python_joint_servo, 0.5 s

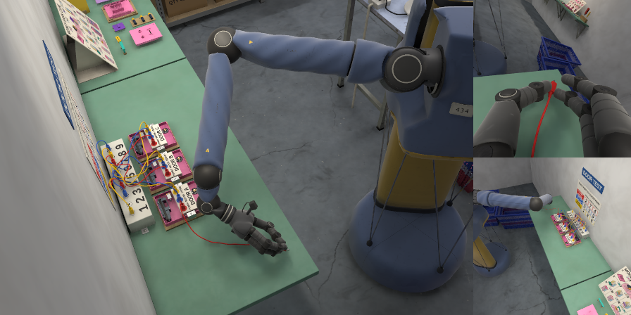R joints 45 100 -74 102 -29 59 98, 518 -588 58, 22 87 -45, 90 -1 43, 9, tips 0 -12 175, 15 26 178, -15 13 176. Torso joints 608. Base. Camera 1211 -521 1375, -61 -15 -78, -14 99 -8
arm.servo_j([0.790, 1.748, -1.283, 1.787, -0.503, 1.029, 1.715])
arm.gripper.move(0.009)
arm.move_thumb(0.000, -0.012, 0.175)
arm.move_index(0.015, 0.026, 0.178)
arm.move_middle(-0.015, 0.013, 0.176)
torso.move(0.608)
base.move(0.000, 0.000, 0.000)

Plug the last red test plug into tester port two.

arm.servo_j([0.592, 1.822, -0.849, 1.722, -1.081, 0.885, 1.212])
arm.gripper.move(0.000)
arm.move_thumb(0.000, 0.002, 0.168)
arm.move_middle(-0.015, -0.004, 0.169)
